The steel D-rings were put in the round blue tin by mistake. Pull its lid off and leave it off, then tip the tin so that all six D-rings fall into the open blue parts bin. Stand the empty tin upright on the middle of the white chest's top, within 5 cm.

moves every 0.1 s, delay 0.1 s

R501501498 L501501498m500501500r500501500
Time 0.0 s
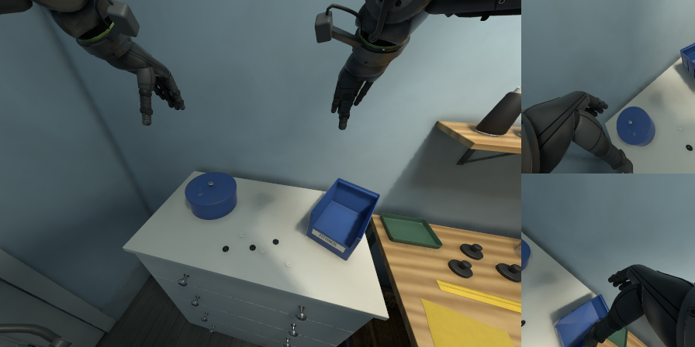C536 R536529333500600500522500597081t513490603i518589604m503590605r489590602l476588586e579493247 L449528334500600500477500403080t513510603i518411604m503411605r489410602l476412586e399503255

L501508503t500494501i500506501m500506500r500506500l500504502
L501519510t500489501i500511501m500512500r500512500l500509504
L501533519501500500500t500488501i500513501m500512500r500512500
L501544525501501500500t500488500i500511500m500512500r500512500l500505503
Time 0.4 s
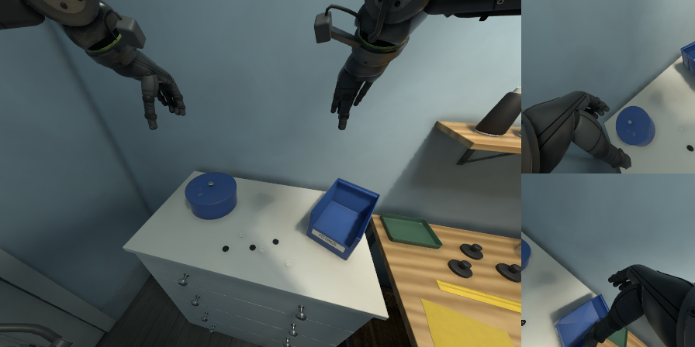C536 R536529333500600500522500597081t513490603i518589604m503590605r489590602l476588586e579493247 L449532336500600499477499403070t513502605i518420606m503419605r489419602l476419589e399503256

L501551529501501500500t500488500i500511500m500512500r500512500l501507502
L501553530501501500500t500489500i500510500m500511500r500511500l501511502
L501554530502501500500t500490500i500504500m500503500r500505500
L502554530t500499500i500501500m500502500l500503500
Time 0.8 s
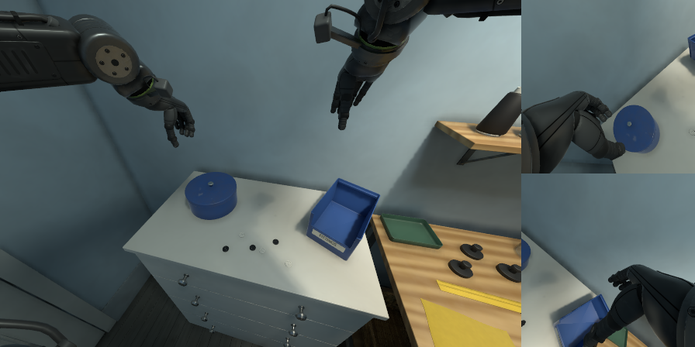C536 R536529333500600500522500597081t513490603i518589604m503590605r489590602l476588586e579493247 L449549346500600500476500403042t513488605i518433606m503433605r490433602l477429592e398507263

L502554530t500498500i500503500m500502500r500501500l500503500
L501554530502501500500t501486497i500511498m500506499
L501554530t500499500i500502500m500501500
L500554531502501499500i500498500
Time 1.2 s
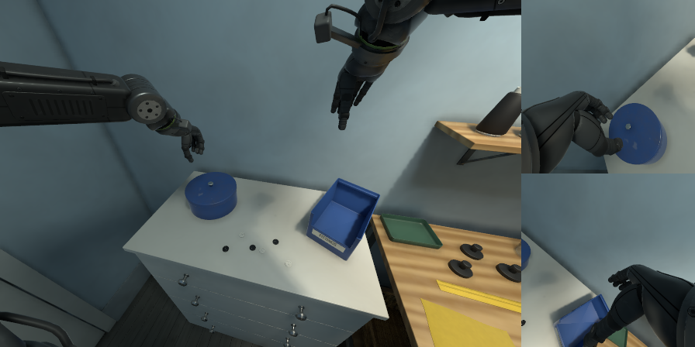C536 R536529333500600500522500597081t513490603i518589604m503590605r489590602l476588586e579493247 L449568358500600501475501403028t513480604i518440605m503437605r490434602l477433592e400510273

L500554531
L500555531
L501554529502501500500
L502554527
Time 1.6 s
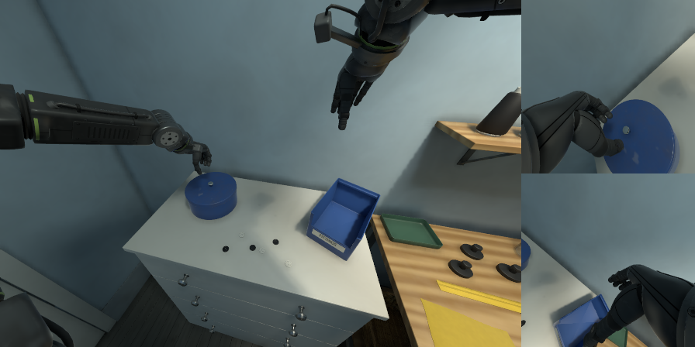C536 R536529333500600500522500597081t513490603i518589604m503590605r489590602l476588586e579493247 L448587369501600502474502403037t513485605i518436605m503435605r490435602l477433592e405516285

L502549521
L502543512
L502530505
L502516500
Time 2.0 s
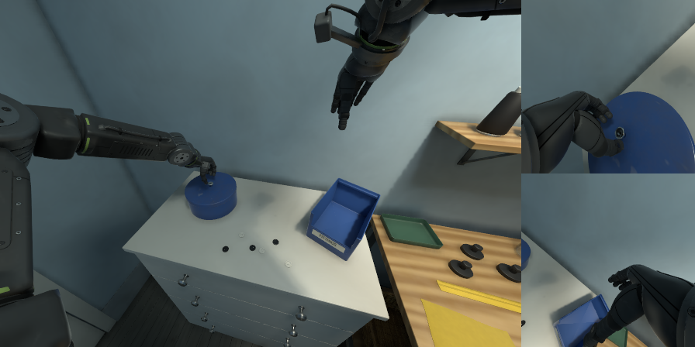C536 R536529333500600500522500597081t513490603i518589604m503590605r489590602l476588586e579493246 L448604376501600502473503404037t513485605i518436605m503435605r490435602l477433592e410523294

L502506498
hold
hold
R502501498
hold
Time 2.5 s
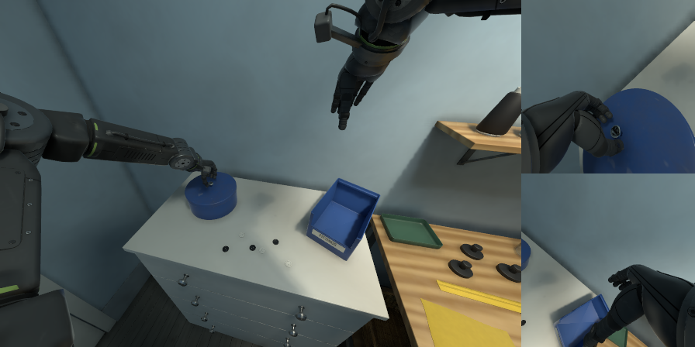C536 R536529333500600500522500597081t513490603i518589604m503590605r489590602l476588586e579493247 L448607377501600503473503404037t513485605i518436605m503435605r490435602l477433592e412525296

hold
L503501496
hold
hold
hold
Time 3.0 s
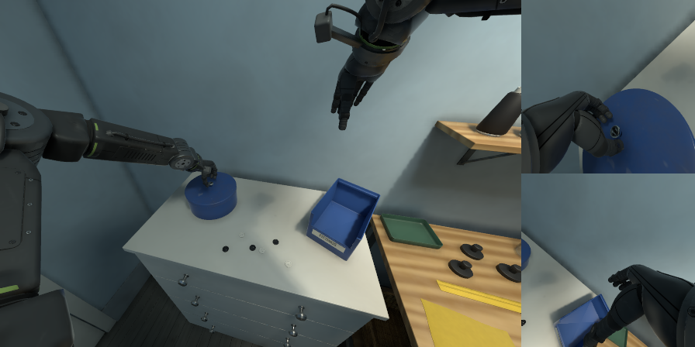C536 R536529333500600500522500597081t513490603i518589604m503590605r489590602l476588586e579493247 L449607377501600503473503404037t513485605i518436605m503435605r490435602l477433592e412525296

Lt500498500i500501500m500501500r500501500l500501500
L502503496t500499500
L503505496r500501500
L503507497
L504507497
L503507497
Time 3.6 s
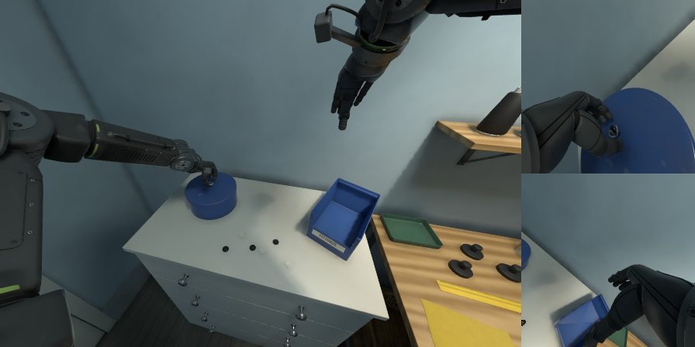C536 R536529333500600500522500597081t513490603i518589604m503590605r489590602l476588586e579493247 L449608376501600503473503404035t513484605i518437605m503436605r490435602l477434592e412525297

L503507497
L502507497
L502507497e498506502
L502507496
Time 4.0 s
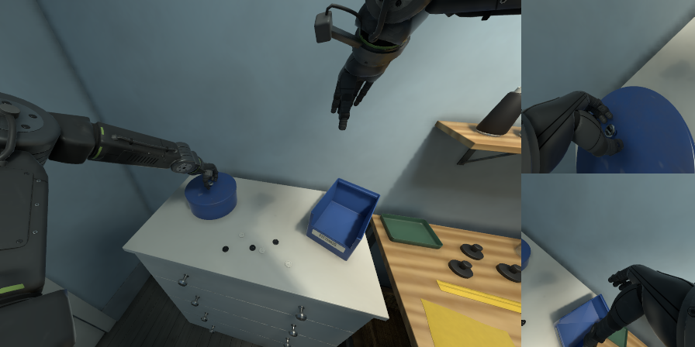C536 R536529333500600500522500597081t513490603i518589604m503590605r489590602l476588586e579493247 L449610376501600503473503404035t513484605i518437605m503436605r490436602l477434592e413526298

L502507496
R501501498 L502501497t500501500
hold
hold
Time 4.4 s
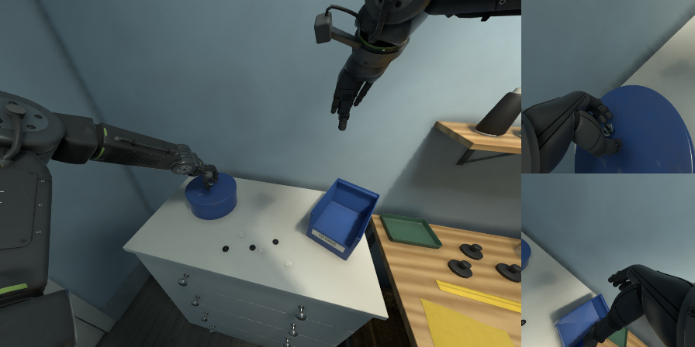C536 R536529333500600500522500597081t513490603i518589604m503590605r489590602l476588586e579493247 L449611377501600503473503404034t512483604i518437605m503436605r490436602l477434592e413526299

Lt501502500
hold
Lt500501500
Lt500496500i500505500m500505500r500505500l500505500
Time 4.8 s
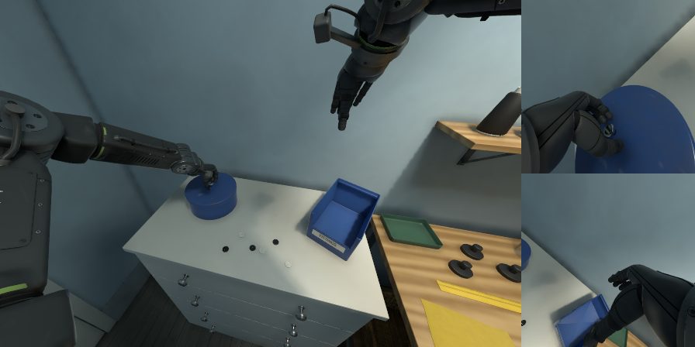C536 R536529333500600500522500597081t513490603i518589604m503590605r489590602l476588586e579493247 L449611376501600503473503404036t513485604i518437605m503436605r490436602l477434592e413525298

Lt500495500
Li500505500m500505500r500505500l500505500
Lt500496500i500505500m500505500r500505500l500505500
Lt500496500i500505500m500505500r500505500l500505500
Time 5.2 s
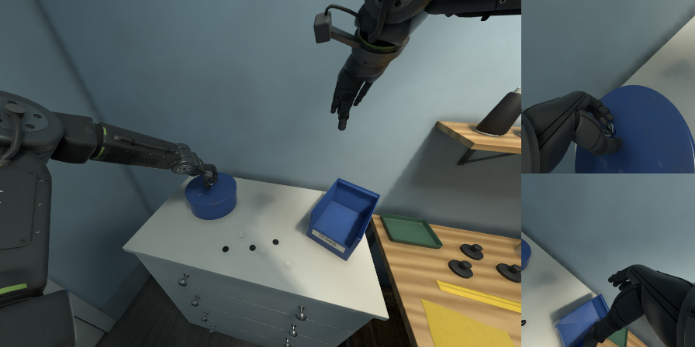C536 R536529332500600500522500597081t513490603i518589604m503590605r489590602l476588586e579493247 L449611377501600503473503404027t513481604i518442605m503441605r490441602l477440592e413525298

R502501498 Lt500496500i500505500m500505500r500505500l500505500
Lt500496500i500505500m500505500r500505500l500505500
Lt500496500i500505500m500505500r500505500l500505500
Lt500495500i500505500m500506500r500505500l500505500
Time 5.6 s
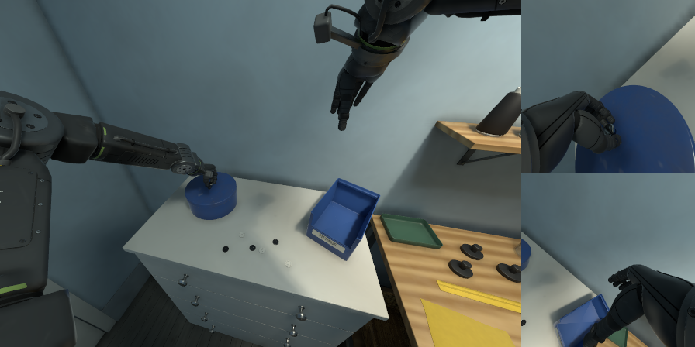C536 R536529332500600500522500597081t513490603i518589604m503590605r489590602l476588586e579493247 L449611377501600503473503404017t513477605i518447605m503447606r490447602l477445592e413525298

Lt500495500i500506500m500500499r500505500l500505500
Lt500496500i500501500m500499499r500506500l500505500
Lt500490497i500505498m500505498r500505500l500505500
Lt501482493i499510495m500509497
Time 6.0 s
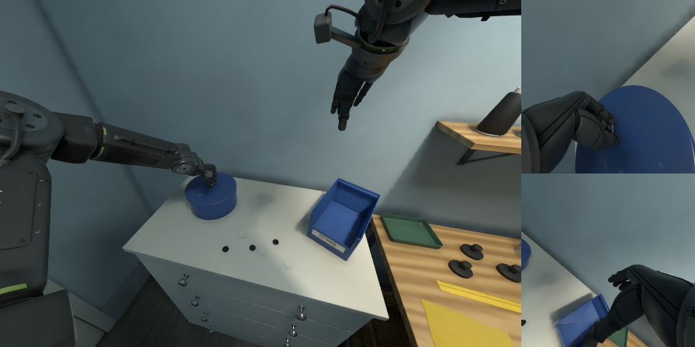C536 R536529332500600500522500597081t513490603i518589604m503590605r489590602l476588586e579493247 L449611377501600503473503404013t513475605i518451606m503447606r490453602l477452592e413525298

L502501497t502482493i499511496
Lt501482493m501509497r500502500l500501500
Lt501483494i499510496l500501500
hold
hold
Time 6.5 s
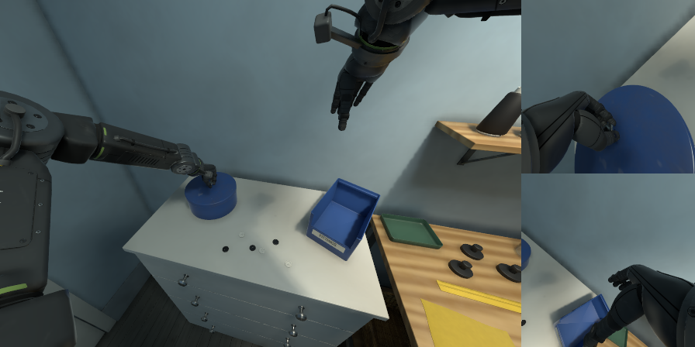C536 R536529332500600500522500597081t513490603i518589604m503590605r489590602l476588586e579493246 L449611376501600503473503404008t513472604i517452605m503450606r490458602l477456592e413525298

hold
hold
Lt501482493i500511496
Lt501483494i500510497
hold
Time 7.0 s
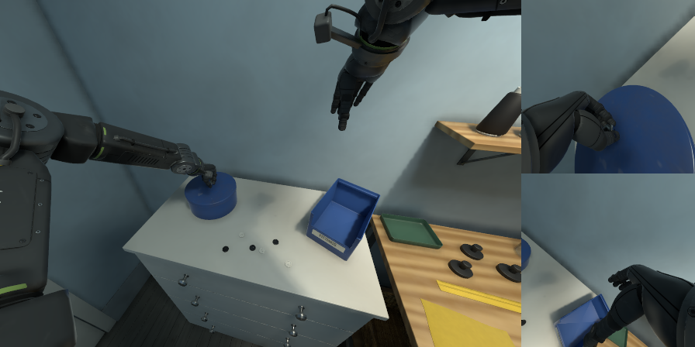C536 R536529332500600500522500597081t513490603i518589604m503590605r489590602l476588586e579493247 L449611377501600503473503404008t513472604i518453605m503450606r490458602l477456592e413525298

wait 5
L502497496
L502490497
L502481497
L502475497
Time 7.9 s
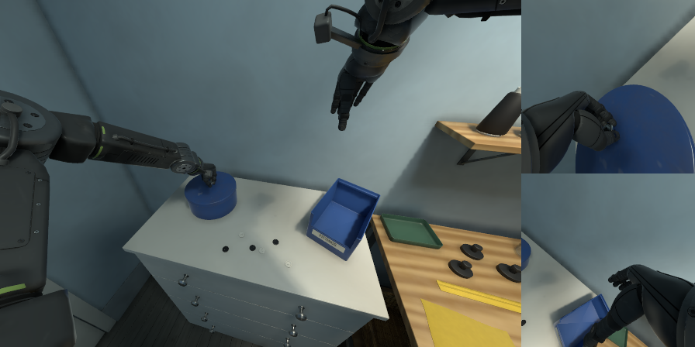C536 R536529332500600500522500597081t513490603i518589604m503590605r489590602l476588586e579493246 L449609376501600503473503404008t513472604i518453606m504450606r490458602l477456592e413524297

L502475496t501482493i499510495
L503484496t501479492i499511495m500509496
Lt501477490i499512494m500510495
L502499498t502476490i499512495
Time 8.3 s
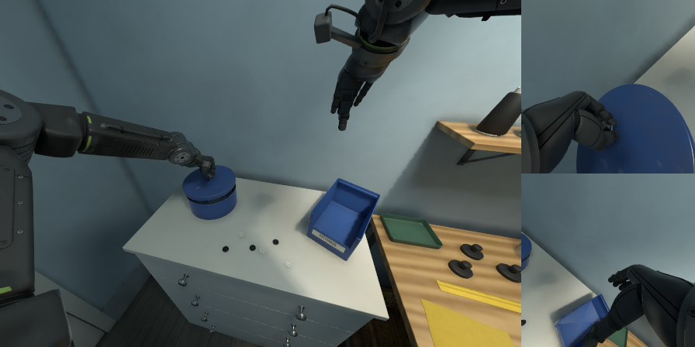C536 R536529332500600500522500597081t513490603i518589604m503590605r489590602l476588586e579493247 L449601376501600503473503404007t514472604i518454605m503450606r490458602l477456592e411522295

Lt501476490i499513495m501512495r500501500l500501500
hold
hold
L493499485501503500500
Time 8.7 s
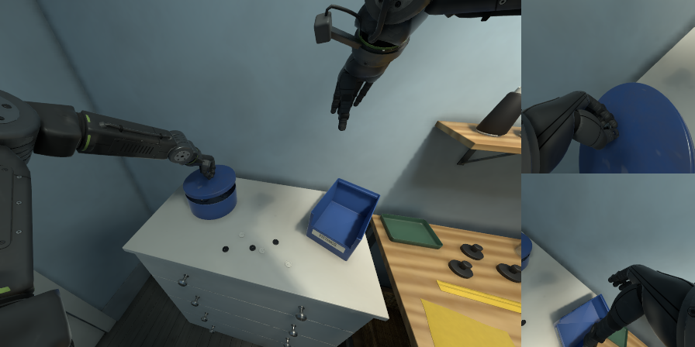C536 R536529332500600500522500597081t513490603i518589604m503590605r489590602l476588586e579493246 L449601376501600503473503404002t514468603i520459604m502448607r490458602l477457592e411522294

L484498472501507500500i497507497r500501500l500501500
L473497458500510500500
L467498449500512500500
L464499444500513500500
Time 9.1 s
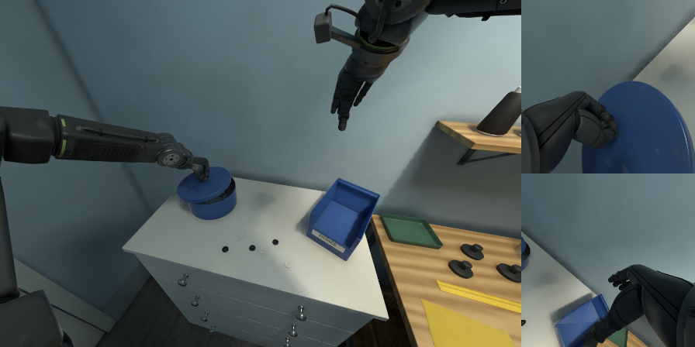C536 R536529332500600500522500597081t513490603i518589604m503590605r489590602l476588586e579492246 L442600367501600504466504406001t513468603i518459604m502448607r489459603l477457592e397524283

L465500445500514500500
L473501453499513500500e450567447
L483502463499511500500i499506497m502515493r500501499e466558458
L490503471499509500500e483527471
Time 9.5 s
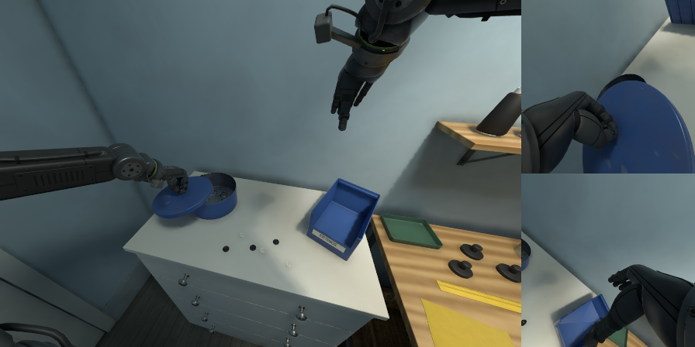C536 R536529333500600500522500597081t513490603i518589604m503590605r489590602l476588586e580493247 L430600352502600505454505411001t513468603i517459604m502448607r489459603l477458592e383537268

L491502474499508501500
L484503469499509501500
L475506460499510501500
L474517462500509500500
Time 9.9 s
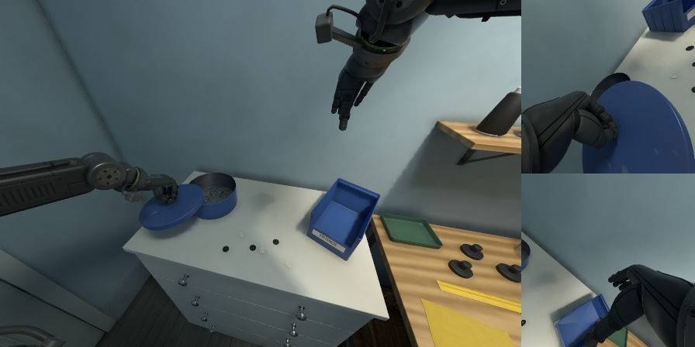C536 R536529333500600500522500597081t513490603i518589604m503590605r489590602l476588586e580493247 L426600342502600503444504417001t513468603i517459603m501448607r489459602l477458592e379538258

L481532472500506500500
L491546485t500480491i500505498m503516493
L499552495
L503549499499501501500
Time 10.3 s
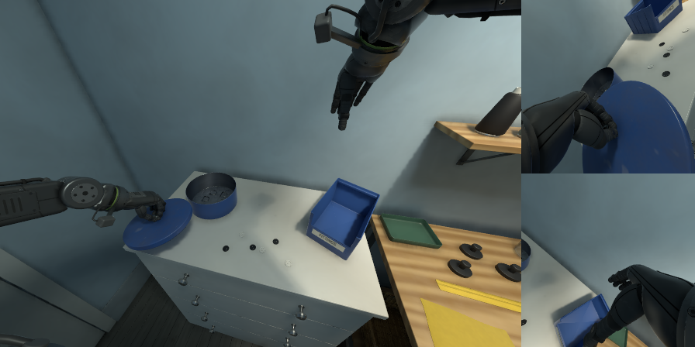C536 R536529333500600500522500597081t513490603i518589604m503590605r489590602l476588586e580493248 L418612332503600504437505423001t513468603i517459604m501448607r489459602l477458592e378537252

L504540499
L504530497
L504522497
L504515498
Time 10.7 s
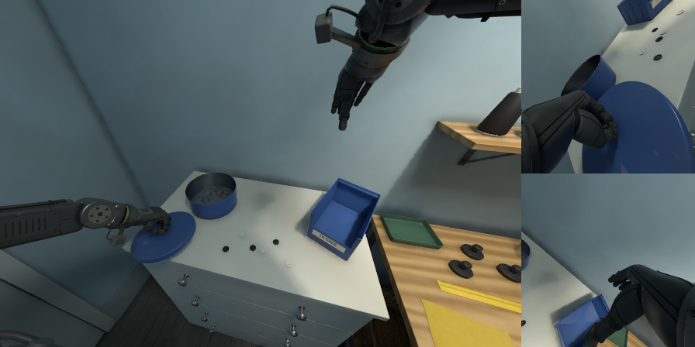C536 R536529333500600500522500597081t513490603i518589604m503590605r489590602l476588586e580493247 L418626331502600503436504423002t513468603i517459604m501448607r489460602l477458592e377543255

Lm503517491
hold
hold
Li499504498m501516493
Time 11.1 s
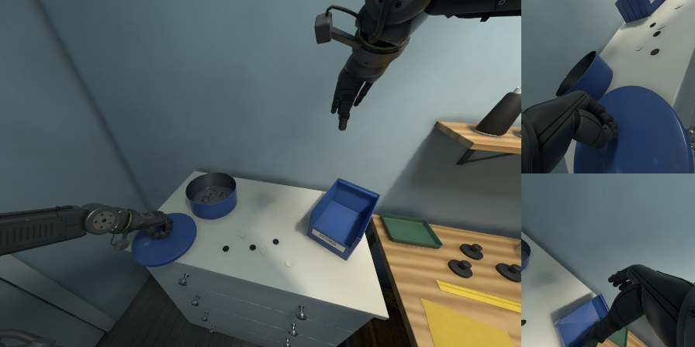C536 R536529333500600500522500597081t513490603i518589604m503590605r489590602l476588586e580493247 L418629332502600504436504423002t513468603i517460604m503448606r489460602l477458592e377545256

Lt500480492i500503499m500513495
Lt500490496i500501499m500508497
L504499499t501500500i501500500m500501500
Lt500501500i500499500m500499500r500499500l500499500
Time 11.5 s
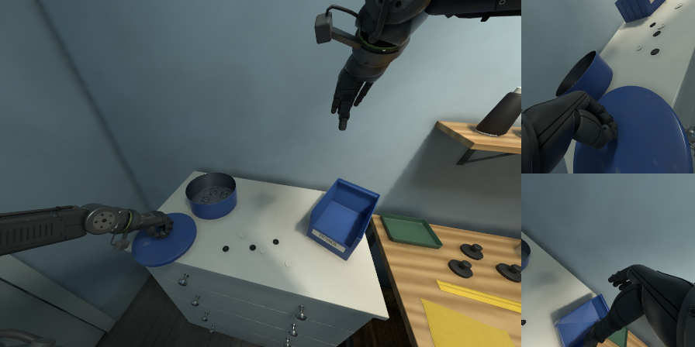C536 R536529333500600500522500597081t513490603i518589604m503590605r489590602l476588586e580493247 L418629331502600503436504423002t512469604i518459604m504448606r489460602l477458592e377545256

L504498499t500502500i500498500m500498500r500498500l500498500
L504498499t500502500i500498500m500498500r500497500l500497500
Lt500503500i500496500m501497500r500496500l500496500
L504491499t500509500i500486501m501492499r500484501l500489500
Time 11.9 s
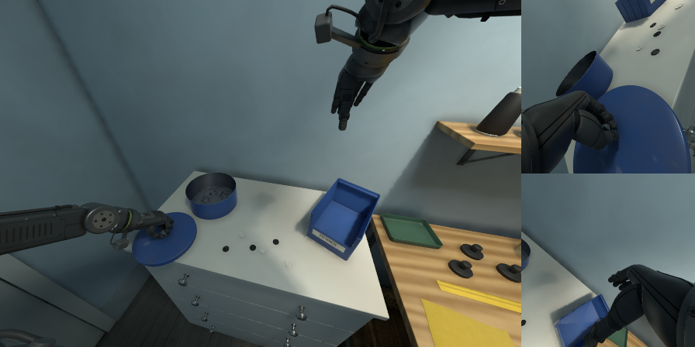C536 R536529333500600500522500597081t513490603i518589604m503590605r489590602l476588586e580493247 L418628331502600503436504423007t512471604i518457604m504445606r489458602l477456592e377544256

L504480499t500514501i500480501m500486499r499474500l499483501
L504465500t500516501i499475500m500483498r500474498l500480500
L504453503501501500500t500511500i498475498m500486498r502484498l500486500
L506450513502505499500i498485499m500492499r501495500l501491499
